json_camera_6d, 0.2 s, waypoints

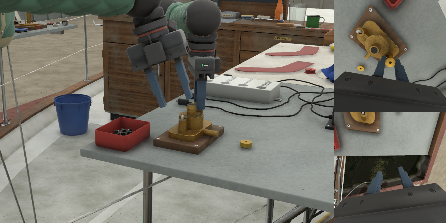R 15 -29 988, 33 93 16, 93 -29 -25, 44. L 80 -23 1245, -2 96 29, -11 -29 95, 25. Camera 424, 2 -96 -29
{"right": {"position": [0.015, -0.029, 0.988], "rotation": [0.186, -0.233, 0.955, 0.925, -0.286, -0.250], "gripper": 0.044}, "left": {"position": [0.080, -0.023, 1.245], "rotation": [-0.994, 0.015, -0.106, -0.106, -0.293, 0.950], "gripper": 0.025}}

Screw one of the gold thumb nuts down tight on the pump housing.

{"right": {"position": [0.014, -0.030, 0.988], "rotation": [0.186, -0.237, 0.953, 0.924, -0.287, -0.252], "gripper": 0.044}, "left": {"position": [0.080, -0.022, 1.245], "rotation": [-0.931, -0.123, 0.345, 0.366, -0.266, 0.892], "gripper": 0.000}}
